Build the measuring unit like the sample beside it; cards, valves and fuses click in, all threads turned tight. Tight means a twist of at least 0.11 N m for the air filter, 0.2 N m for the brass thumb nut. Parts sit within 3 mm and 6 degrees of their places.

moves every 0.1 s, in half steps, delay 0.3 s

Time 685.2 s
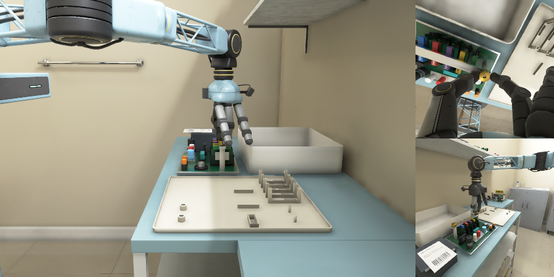C511 R510553511500600500524500403021t500476676i530624657m500521678r470623659e438475421

R500498500500582500500i500492506r500495503
R500498500500582500500i500492506r500499501e500500500
R500498500500582500500i500492505r500501499
R500500500500584500500i500492505e500498500
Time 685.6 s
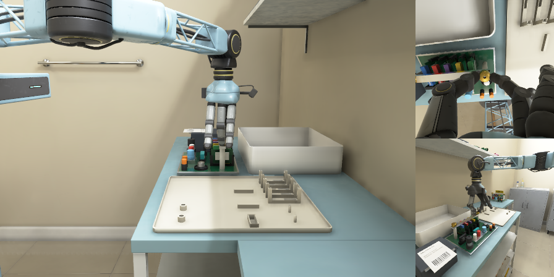C511 R510554511500600500476500403020t500477676i530616664m500520678r470609670e438475421

R500498500500584500500i500493504
R500498500500582500500i500492504e500498500
R500500500500582500500
R500500500500582500500i500494503r500505497e500500500
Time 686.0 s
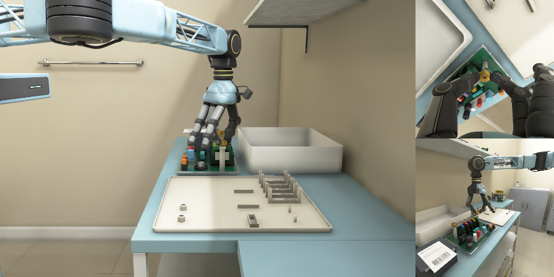C511 R510553511500600500419500441020t500478676i530605671m500521678r470603673e438474421

R500498500500582500500i500494503
R500498500500582500500e500498500
R500498500500582500500
R500500500500582500500e500500500
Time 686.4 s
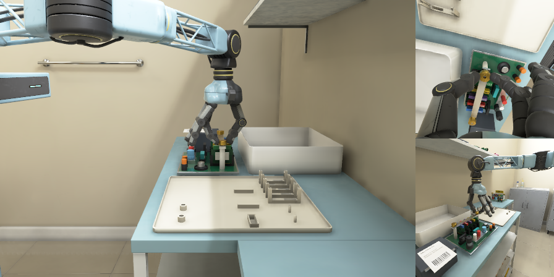C511 R510554511501600500400501491020t500478676i530598675m500521678r470604673e438474421

R500500500500582500500
R500500500500582500500e500500500
R500498500500582500500
R500500500500582500500e500500500
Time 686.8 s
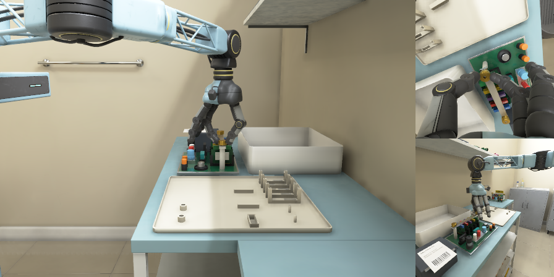C511 R510554511501600500414501550020t500478676i530595677m500521678r470608671e438473421

R500500500500584500500
R500498500500584500500
R500500500500580500500e503498505
R500500500500572500500
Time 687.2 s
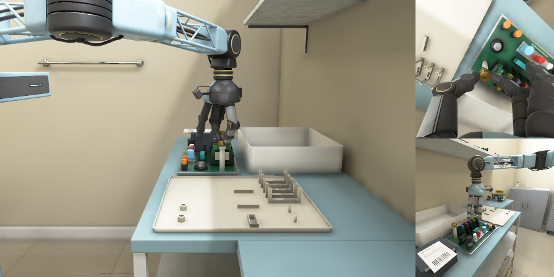C511 R510554511501600500459501591020t500478676i530595677m500521678r470608671e438473422

R500498500500558500500
R500498500500530500500
R500500502500508500500
hold
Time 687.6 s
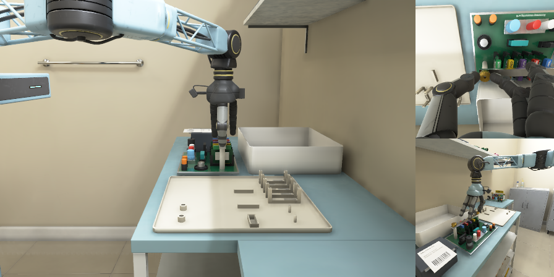C511 R510554511500600500515500599020t500478676i530595677m500521678r470608671e438472422

hold
R500498500500498500500t500507498m500489496
R500498500500492500500t500501500m500498500
R500496500500472500500t500499500m500501500e500506498
R500494500500448500500
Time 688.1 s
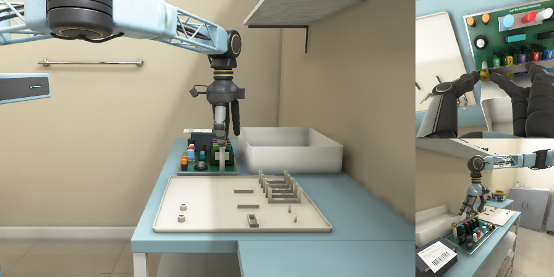C511 R510554511500600499523501597020t500478676i530595677m500520678r470608671e439472422

R500496500500432500500t500500499m500501499
R500500500500422500500t500499500e500504500
R500500500500418500500t500496500m500504500
R500500500500418500500t500495499e500504500
